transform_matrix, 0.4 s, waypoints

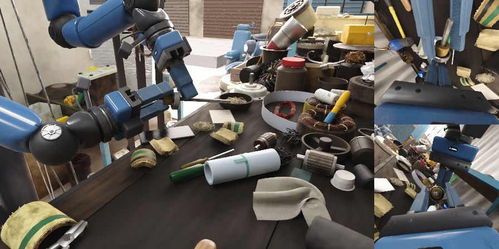R 499 138 179, 30 94 14, 44 -26 86, 44. L 536 181 182, 56 -6 -82, -66 56 -50, 6. Camera 824 -274 362, -49 76 -43, 84 54 -1
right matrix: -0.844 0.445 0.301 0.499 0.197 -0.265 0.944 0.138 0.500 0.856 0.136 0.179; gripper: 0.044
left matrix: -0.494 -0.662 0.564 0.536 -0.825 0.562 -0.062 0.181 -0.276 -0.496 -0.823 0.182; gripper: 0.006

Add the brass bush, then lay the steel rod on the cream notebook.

right matrix: -0.844 0.444 0.301 0.482 0.197 -0.265 0.944 0.045 0.499 0.856 0.136 0.167
left matrix: -0.543 -0.644 0.538 0.534 -0.793 0.604 -0.078 0.193 -0.275 -0.469 -0.839 0.179; gripper: 0.000
